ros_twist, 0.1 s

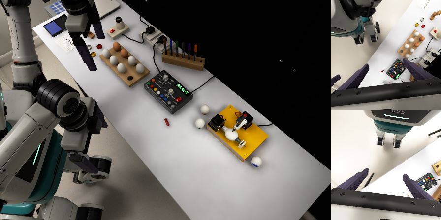R 372 -11 323, 0 0 -100, 0 100 0, 128. L 320 303 377, 0 0 -100, 0 100 0, 128. Camera 620 -255 979, -8 49 -87, 100 7 -6

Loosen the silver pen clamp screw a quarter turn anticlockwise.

right_twist: {linear: {x: 0.000, y: -0.001, z: -0.095}, angular: {x: 0.00, y: 0.00, z: 0.00}}
right_gripper: {position: 0.128}
left_twist: {linear: {x: -0.001, y: 0.001, z: -0.104}, angular: {x: 0.00, y: 0.00, z: 0.00}}
left_gripper: {position: 0.128}
